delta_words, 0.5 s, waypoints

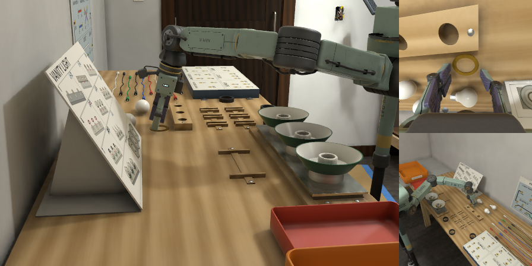R -121 377 1268, -26 96 5, 0 5 -100, 63. Base. Camera 1253, 0 31 95, 100 -1 0

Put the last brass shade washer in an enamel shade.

R left 1 down 8 cw 2 open 1 B500500500
